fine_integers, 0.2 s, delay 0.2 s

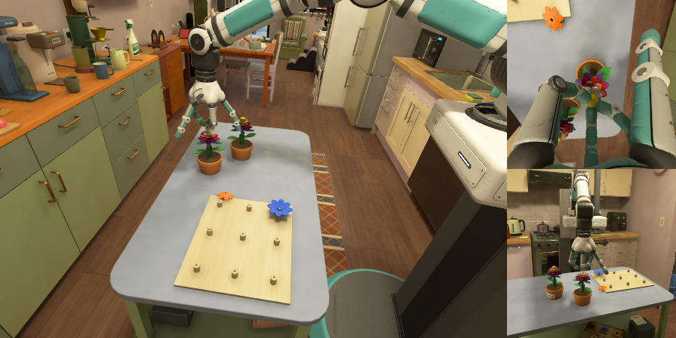R 752 -84 164, 0 0 -100, 62 -78 0, 12, tips 0 -14 132, 100 -33 140, 8 12 132, -8 11 132, -89 -29 145. Base. Camera 449 639 546, 17 -81 -57, -97 -24 6
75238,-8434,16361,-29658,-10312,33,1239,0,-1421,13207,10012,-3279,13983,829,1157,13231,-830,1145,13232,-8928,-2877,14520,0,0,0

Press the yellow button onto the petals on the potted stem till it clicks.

75249,-8556,15525,-29659,-10313,30,0,0,-220,12237,10018,-3254,14014,56,340,12428,-206,245,12429,-8899,-2858,14535,0,0,0
